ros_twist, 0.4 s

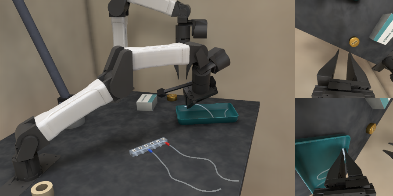R 394 148 31, -13 59 -80, -53 64 56, 5. L 345 292 94, -3 -2 -100, -98 -21 4, 28. Camera 593 -820 447, -32 88 -36, 95 31 -7

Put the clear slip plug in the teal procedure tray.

right_twist: {linear: {x: 0.000, y: -0.013, z: -0.032}, angular: {x: -0.05, y: -0.03, z: 0.10}}
right_gripper: {position: 0.000}
left_twist: {linear: {x: 0.000, y: 0.000, z: 0.000}, angular: {x: 0.00, y: 0.00, z: 0.00}}
left_gripper: {position: 0.028}
